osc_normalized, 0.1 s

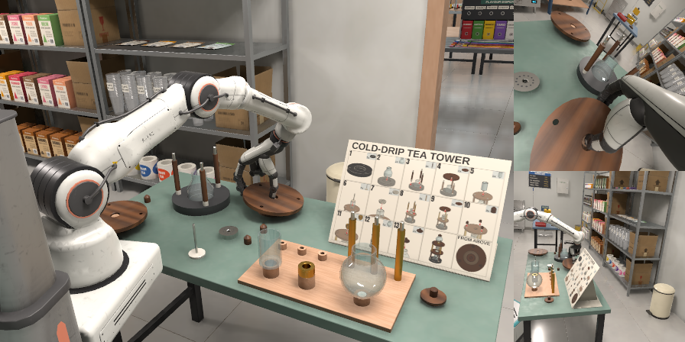R 714 -201 58, 1 -2 -100, 24 97 -2, 80, tips 21 15 177, 34 116 177, 9 117 178, -14 57 93, -30 55 84. Camera -640 -561 731, 89 24 -39, 23 -97 -5

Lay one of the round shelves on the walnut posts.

[-0.002, -0.004, 0.010, 0.058, -0.011, 0.001, -0.13, 0.000, 0.000, 0.000, 0.000, 0.000, 0.000, 0.000, 0.000, 0.000, 0.000, 0.000, 0.000, 0.000, 0.000, 0.000]
